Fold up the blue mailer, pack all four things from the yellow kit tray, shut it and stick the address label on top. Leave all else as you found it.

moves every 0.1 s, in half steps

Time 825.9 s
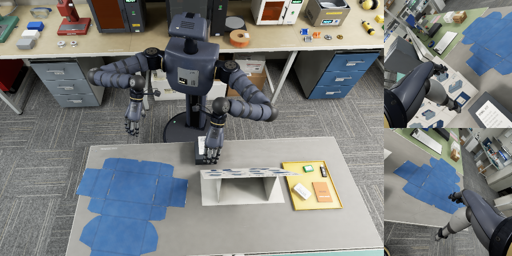C556 R432740417500600500475500403096t515488623i521606624m504606625r487607622l472604602e370716479 L517730376500600500525500597096t515512623i521394624m504394625r487393622l472396602e591720422

hold
R500496500 L500496500
R500486500e500486500 L500486500e500486500
R500474500e500472500 L500474500e500472500
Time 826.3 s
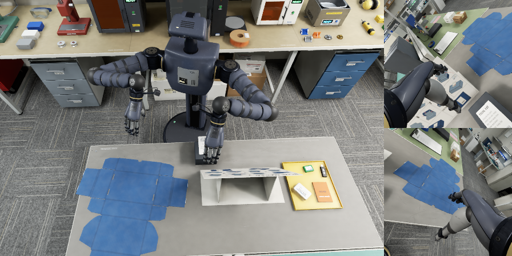C556 R432737417500600500475500403096t515488623i521606624m504606625r487607622l472604602e371715479 L517728376500600500525500597096t515512623i521394624m504394625r487393622l472396602e591719422

R500462500e500460500 L501462501e501460501
R500452503e500456500 L500452503e500456500
R501442501e501452499 L500442500e496450496
R500452500e501456499 L500450500e496456498
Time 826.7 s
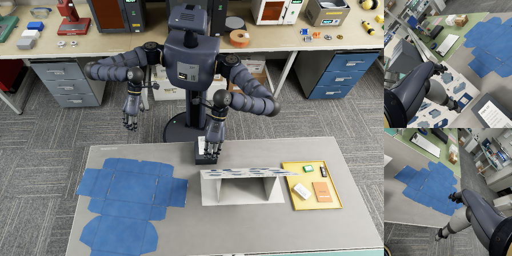C556 R432727417500600500475500403096t515488623i521606624m504606625r487607622l472604602e371705479 L517717376500600500525500597096t515512623i521394624m504394625r487393622l472396602e591710422

R500462500e500462500 L500462500e500464500
R500466500e500464500 L500468500e500466500
R500462500e500462500 L500462500e500460500
R500462500e500462500 L499462501e500460500
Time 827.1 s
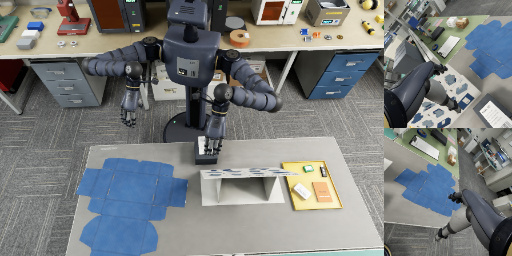C556 R432719417500600500475500403096t515488623i521606624m504606625r487607622l472604602e371697479 L517709376500600500525500597096t515512623i521394624m504394625r487393622l472396602e591702422

R500460500e500462500 L500460500e500462500
R500466500e500466500 L500466500e500466500
R500466500e500466500 L500466500e500466500
R500466500e500466500 L500466500e500466500
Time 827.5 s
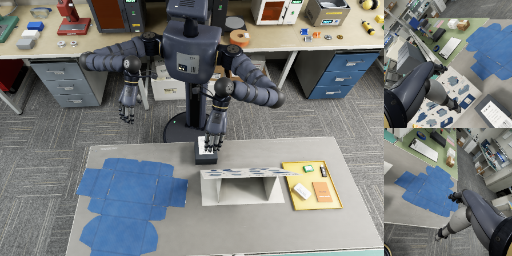C556 R432711417500600500475500403096t515488623i521606624m504606625r487607622l472604602e371690479 L517702376500600500525500597096t515512623i521394624m504394625r487393622l472396602e590694422

R501466501e500466500 L500466500e500466500
R500468503e500468500 L500466500e500468500
R500464500e500464500 L500464500e500464500
R500462500e500462500 L499464501e500462500
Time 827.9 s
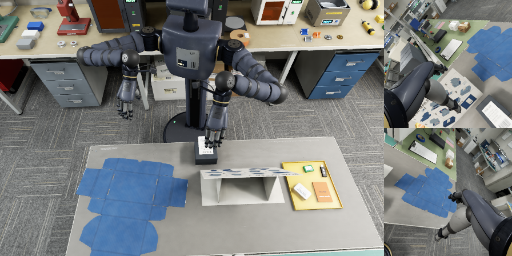C556 R432704417500600500475500403096t515488623i521606624m504606625r487607622l472604602e371682479 L517694376500600500525500597096t515512623i521394624m504394625r487393622l472396602e590686422

R500470500e499466501 L501470501e503466500
R500482500e497474503 L501480501e504476502
L500494500e506490503
hold
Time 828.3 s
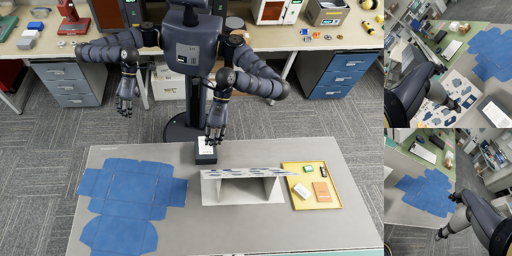C556 R432701417500600500475500403096t515488623i521606624m504606625r487607622l472604602e370677479 L517691377500600500525500597096t515512623i521394624m504394625r487393622l472396602e591681422

hold
hold
hold
B500500498
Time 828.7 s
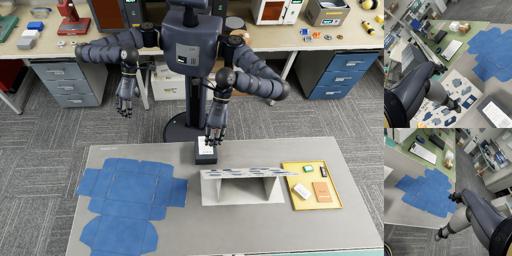C556 R432701417500600500475500403096t515488623i521606624m504606625r487607622l472604602e370677479 L517691376500600500525500597096t515512623i521394624m504394625r487393622l472396602e591681422

B500500491
B500500481
B500500470
R494500503 L496498501 B500500459
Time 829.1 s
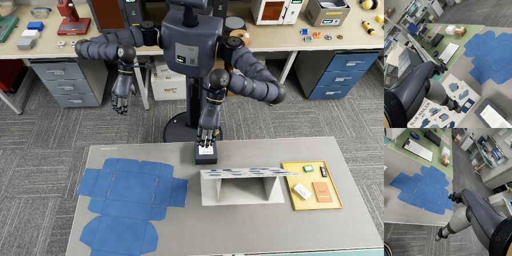C556 R425701422500600500469500405096t515488623i521606624m504606625r487607622l472604602e368677485 L508691375500600500531500595096t515512623i521394624m504394625r487393622l472396602e586681418

B500500450
L496498501 B500500442
B500500435
L499500501 B500500429
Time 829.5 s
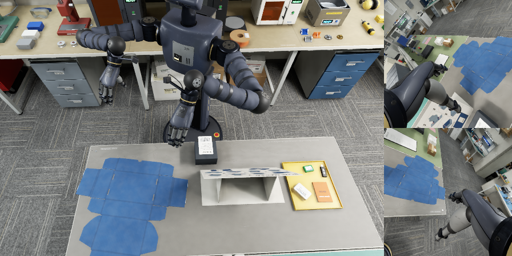C556 R408701437500600500452500412096t515488623i521606624m504606625r487607622l472604602e363677508 L480691376500600500548500588096t515512623i521394624m504394625r487393622l472396602e566681405

R500500503 B500500424
B500500421
B500500420
B500500420
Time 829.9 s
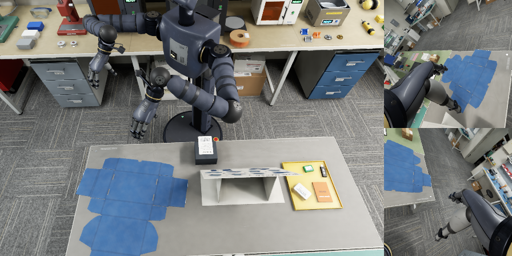C556 R389701461500600500433500426096t515488623i521606624m504606625r487607622l472604602e363677540 L446691385500600500567500574096t515512623i521394624m504394625r487393622l472396602e537681393

B500500420
B500500423
B500500428
B500500434
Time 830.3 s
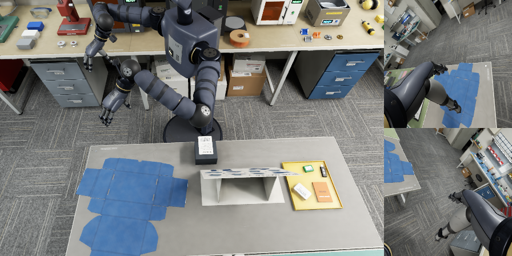C556 R378701487500600500418500443096t515488623i521606624m504606625r487607622l472604602e370677571 L416691401500600500582500558096t515512623i521394624m504394625r487393622l472396602e506681388

B500500440
R501498499 B500500448
B500500458
B500500468
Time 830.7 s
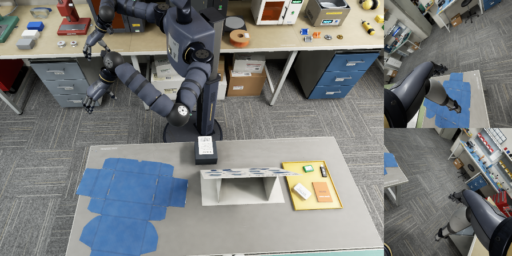C556 R374701505500600500411500455096t515488623i521606624m504606625r487607622l472604602e379677591 L399691414500600500589500545096t515512623i521394624m504394625r487393622l472396602e484681389

L503500497 B500500478
R502500496 B500500488
L503500497 B503500497
L503500497 B511500501
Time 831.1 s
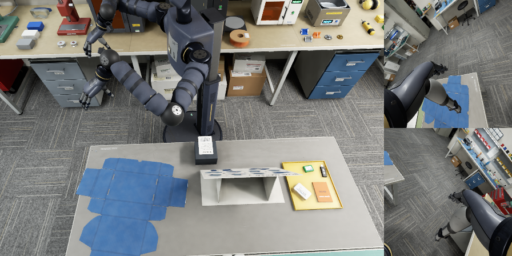C556 R373700509500600500409500458096t515488623i521606624m504606625r487607622l472604602e382677596 L396690417500600500591500542096t515512623i521394624m504394625r487393622l472396602e478681389

B522500501
B532500501
B542500501
B551500500
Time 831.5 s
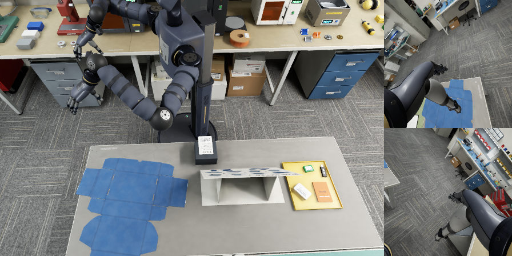C556 R359700502500600500409500458096t515488623i521606624m504606625r487607622l472604602e370677590 L382691410500600500591500542096t515512623i521394624m504394625r487393622l472396602e467681384

B557500500
B562500500
R499500499 B565500501
B567500500
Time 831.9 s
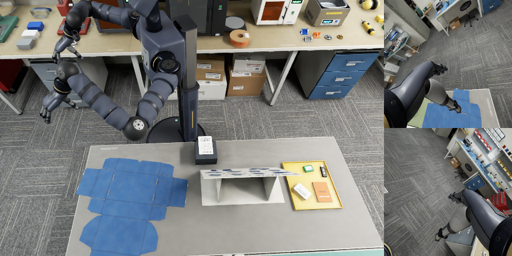C556 R335700490500600500409500458096t515488623i521606624m504606625r487607622l472604602e346677579 L358691399500600500591500542096t515512623i521394624m504394625r487393622l472396602e443681373

B566500500
B564500500
B559500501
B553500500
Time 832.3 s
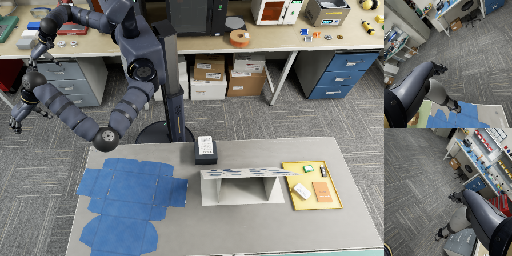C556 R310701479500600500409500458096t515488623i521606624m504606625r487607622l472604602e322677567 L333691387500600500591500543096t515512623i521394624m504394625r487393622l472396602e419681361

B545500500
B536500500
B526500500
B515500500
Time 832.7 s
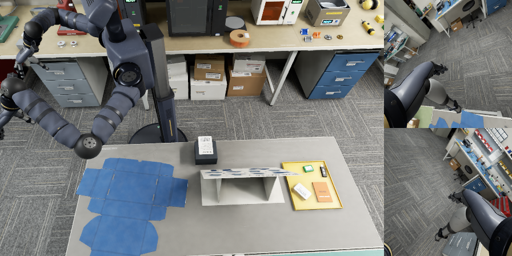C556 R297701473500600500409500458096t515488623i521606624m504606625r487607622l472604602e307677560 L320691381500600500591500542096t515512623i521394624m504394625r487393622l472396602e404681354

B505500502
B500500507
B499500516
B500500526
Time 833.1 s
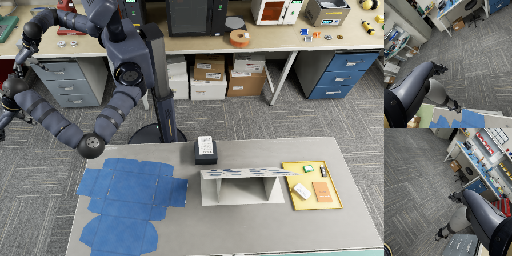C556 R298700469500600500411500455096t515488623i521606624m504606625r487607622l472604602e304677557 L324690378500600500589500545096t515512623i521394624m504394625r487393622l472396602e406681353

L499502496 B500500535
R497502494 B500500543
R502500496 L503500497 B500500551
B500500558
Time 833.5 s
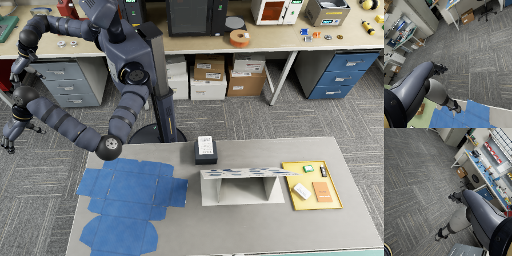C556 R302701452500600500418500443096t515488623i521606624m504606625r487607622l472604602e297677542 L340691365500600500582500557096t515512623i521394624m504394625r487393622l472396602e423681352

L504498499 B500500565
B500500570
R501500499 B500500575
B500500578
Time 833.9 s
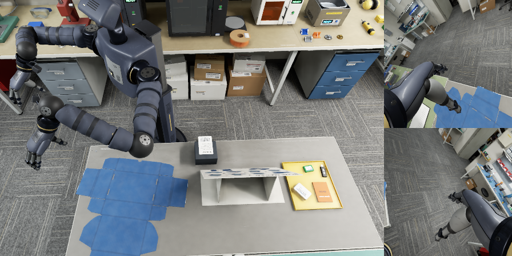C556 R313701427500600500432500427096t515488623i521606624m504606625r487607622l472604602e289677514 L368691350500600500568500573096t515512623i521394624m504394625r487393622l472396602e451681355

L503500500 B500500581
B500500583
B500500583
B500500582
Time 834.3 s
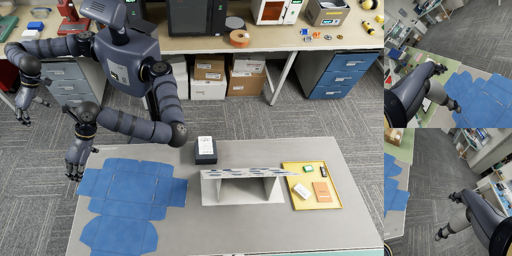C556 R332701402500600500452500413096t515488623i521606624m504606625r487607622l472604602e287677481 L404691341500600500548500587096t515512623i521394624m504394625r487393622l472396602e483681365

B500500580
B500500577
B500500573
B500500568
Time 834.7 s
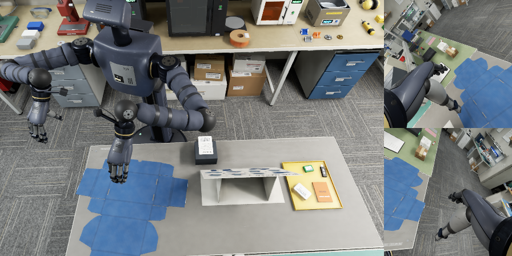C556 R354701383500600500472500404096t515488623i521606624m504606625r487607622l472604602e293677450 L438691340500600500528500596096t515512623i521394624m504394625r487393622l472396602e510681382

B500500562
B500500555
B500500547
L496500501 B500500539
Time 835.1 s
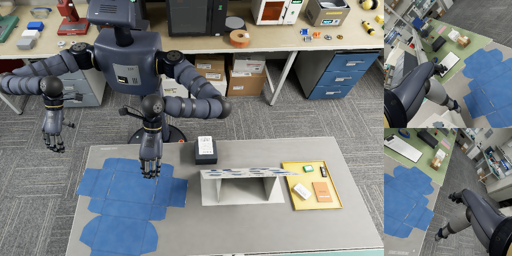C556 R371701374500600500488500401096t515488623i521606624m504606625r487607622l472604602e301677428 L461691344500600500512500599096t515512623i521394624m504394625r487393622l472396602e527681399

B500500530
R496500501 B500500521
B500500512
R496500501 L496498498
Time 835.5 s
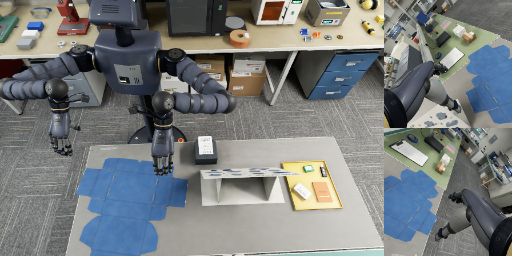C556 R377701371500600500493500400096t515488623i521606624m504606625r487607622l472604602e305677420 L469691347500600500507500600096t515512623i521394624m504394625r487393622l472396602e533681406

hold
hold
hold
L501500501
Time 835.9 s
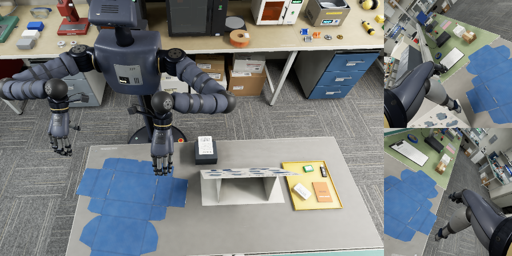C556 R377701371500600500493500400096t515488623i521606624m504606625r487607622l472604602e305677420 L469691346500600500507500600096t515512623i521394624m504394625r487393622l472396602e532681405

hold
hold
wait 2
Li498500500m500512501r500507501l500501501
Li496500500m500543488r500533498l502518507
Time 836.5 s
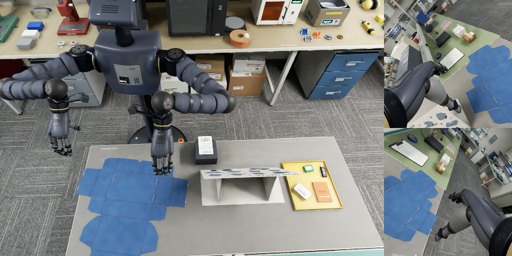C556 R377701371500600500493500400096t515488623i521606624m504606625r487607622l472604602e305677420 L469691347500600500507500600096t515512623i520394624m504401626r488397622l472397603e532681405

Li495500500m501559464r501561474l505549500
Lm502545454r502555453l507563474
Li498500500m502520465r500531451l504544454
Lr501508469l501516460
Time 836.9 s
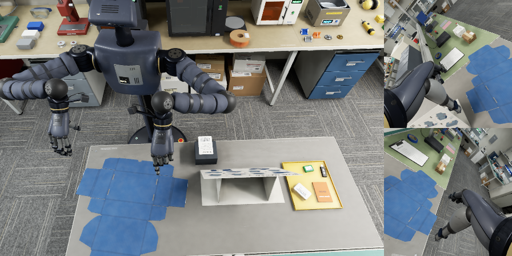C556 R377701371500600500493500400096t515488623i521606624m504606625r487607622l472604602e305677420 L469691347500600500507500600072t515512623i516396624m506455582r489459579l478461581e532681405

Lm501502493r501501488l500501481
Lm500501495r501500496l501500494
Rm500499500 Lr500500498l501501497
Ri498500500m500488501r500494501l500499500 Ll501500498
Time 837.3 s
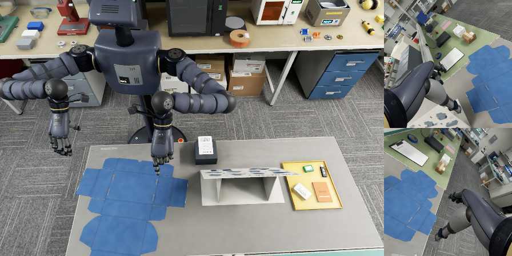C556 R377701371500600500493500400096t515488623i521606624m504606625r487607622l472604602e305677420 L469691347500600500507500600072t515512623i516395624m506457574r490460567l479462561e532681405

Ri496500500m500457488r500467498l502482507
Ri495500500m502442464r502438474l505451500 Ll500499499
Rm502455454r502444453l507437475
Ri498500500m502479465r503468451l505455455
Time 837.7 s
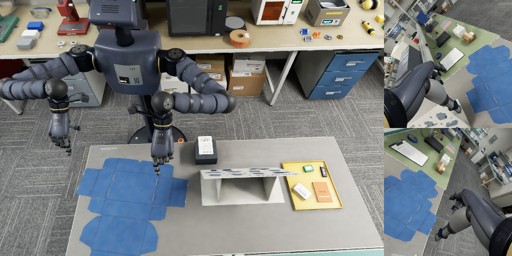C556 R377701371500600500493500400072t515488623i516604624m506546586r490542587l477545593e305677420 L469691347500600500507500600072t515512623i516395624m506457574r490460566l478461560e532681405

Rl503483458
Rm500498493r500499491l500499479
Rm500500495r501500498l501500496
R498518507t500507501i500493501r500501496l501501498 L500522497t500493502i500507502
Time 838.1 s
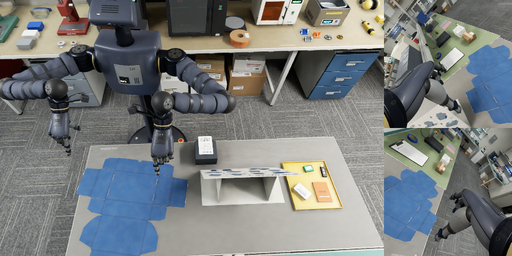C556 R377701371500600500493500400071t515488623i516605624m506543575r490539570l479538562e305677420 L469691346500600500507500600071t515512623i516395624m506457574r490460566l478461560e532681405

R495558524504502499500t500512501i500489501r500501496 L502566490503502500500t500488501i500511501
R490590536507502499500t500513501l500501498 L504602483507502499500t500489501i500512501
R490600539507502499500t500506500i500494500l500500499 L504614480507502499500t500491500i500505500
R488600540506502500500t500502500i500496500 L504614480506502500500t500497500i500504500
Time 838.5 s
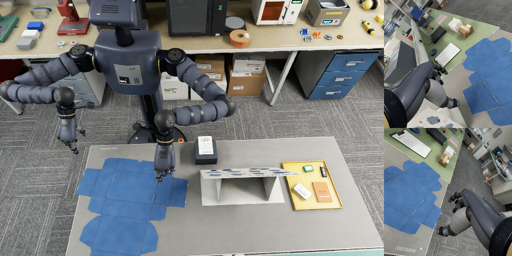C556 R375719379501600504492504400053t515501624i516593625m506544574r490540566l479539560e301685425 L469712343501600504508496600052t515499625i516407625m506457574r490460566l478461560e534690407

R488600540506502500500t500508501i500490501m500500499r500500499l500500499 L504612483506504500500t500497500i500504500
R490600539507502499500t500502500i500498500m501500500e481536530 L505612485506504500500t500493501i500510501m500500498r500500498l501500498e502538511
R490600539507504499500 L504614483506502500500t500498500i500502500m500499500r501500500l501500500e500536508
R488600540507504499500m500500501 L505614482504502499500t500501500i500498500m500500501r500500501e495538507
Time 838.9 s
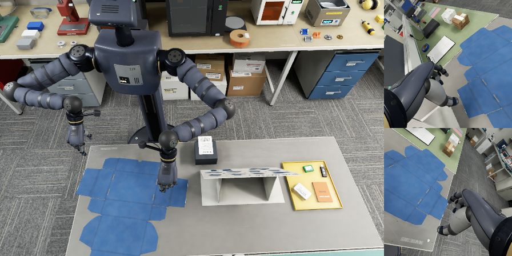C556 R373741387501600509490509401048t515503624i516590625m507544574r490540566l479539559e298693431 L470737340501600509510491599045t515495625i516413626m506456573r490460565l479461559e535699410

R489600542507502499500i499501500r500500501l500500501 L502614482504502499500t500503499m500500501r500500501l500500501
R490598536506502500500 L504612483506502500500i499497500
R491596532504502499500 L504610486506502500500
R493594522503502500500 L503604489
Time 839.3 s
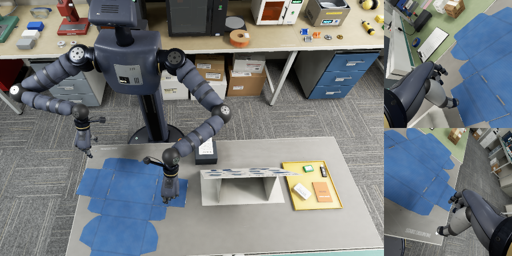C556 R371762395502599513488514402049t515503624i515590625m506544575r490540566l478539560e296702438 L471761336502599514512486598050t515497624i515409626m506456574r490460566l479461560e532708410

R495588512 L500596494
R500584506e508530503 L500590497500500500500e487530504
R501584501 L500590500
R500568500 L500572500
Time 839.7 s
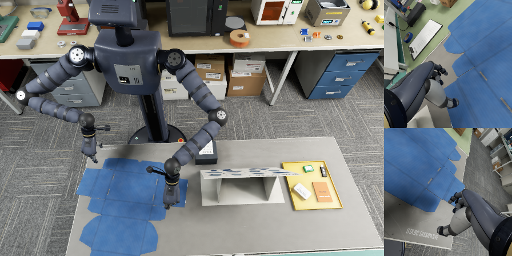C556 R371780396501599514488514402049t515503624i515590625m506544575r490540567l478539560e297710439 L471780336502599514512486598050t515497624i515409626m506456574r490460566l479461560e528715411

R500534500 L501538501
L500506500
R500498503500500500500
hold
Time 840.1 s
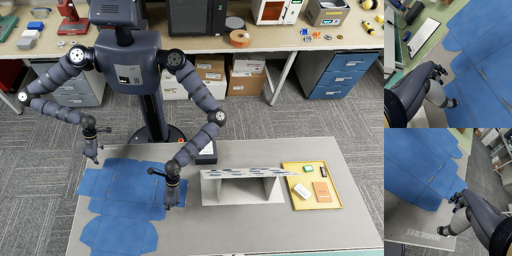C556 R371783396502599514488514402049t515503624i515590625m506544575r490540567l478539560e298712440 L471783336502599514512486598050t515497624i515409626m506456574r490460566l479461560e528717411

hold
R499518499 L500518500
R500534500 L500534500
R501538499 L498538504
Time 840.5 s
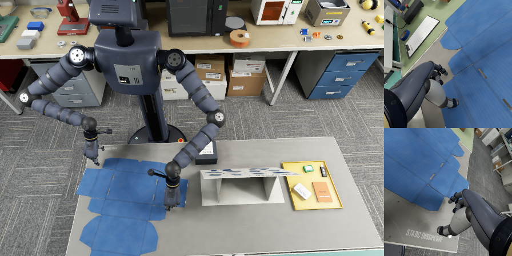C556 R370786396501599514488514402049t515503624i515590625m506544575r490540567l478539560e299713440 L471786336502599514512486598050t515497624i515409626m506456574r490460566l479461560e527719412

R504530496 L498530504
R508518490 L492518510
R509508489i501501500 L488508516
R498508489501498499500 L479508519i501501500
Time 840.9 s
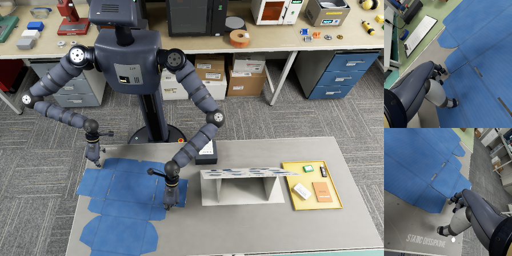C556 R372790394501599513488513402048t515503624i513588625m506544575r490540567l478539560e300716439 L469790338501599513512487598050t515497624i514407625m506456574r490460566l479461560e526721412

R479506492503496500500i503504500 L475508517501496499500
R458506495503494500500 L463508522503494500500i502503500
R445506496503494500500i500507500e470468530 L456506526503494500500
R446508497503494500500e475468526 L461506525504494499500i503505500
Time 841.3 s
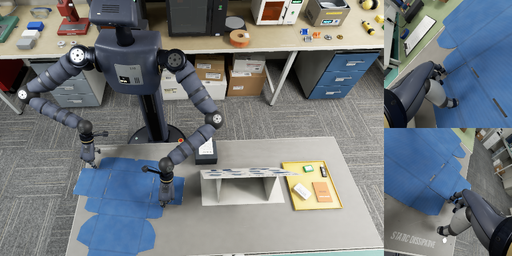C556 R364790393501599512493513401049t515503624i517591625m506544575r490540567l478539560e296711443 L463790342501599512507488599050t515497624i514408625m506456574r490460566l479461560e524723413

R458508498503496500500i498504500 L469506520504496499500
R475506499 L482504510i503504501
R487502501504500502500 L493500504503500500500
R491492502i498501500 L497490500
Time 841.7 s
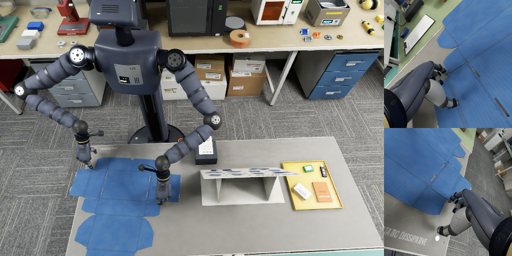C556 R360789393501599513495513401051t515503624i516594625m506544575r490540567l478539560e294708446 L460789344501599513505487599049t515497624i516410625m506456574r490460566l479461560e523724412

R493478504i498500500 L499476499e507484493
R497458503i499498500 L501458499e512476492
R500450503i500497500 L503450500i500499500
R501466501 L501468501i498498500
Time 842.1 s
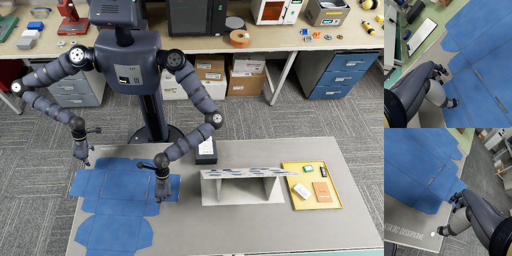C556 R359781394501599514494514401050t515503624i514592625m506544575r490540567l478539560e292705447 L460781344501599513506486599048t515497624i517411626m506456574r490460566l479461560e525720411

hold
L500500500
hold
R500500497t500501499i500497497 L496498501500504500500t500504500i500495500
